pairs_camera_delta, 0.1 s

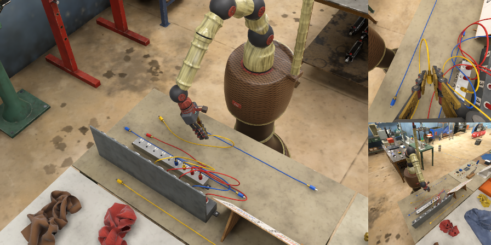R 94 56 2093, 42 66 62, -26 74 -62, 16. Base. Camera 1792, -6 -65 -76

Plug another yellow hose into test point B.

position x=-39 y=-13 z=+14 rotation rx=-2.4 ry=+15.9 rz=+7.0 grip=-16 | base forward=+0 left=+0 turn_left=+0.0
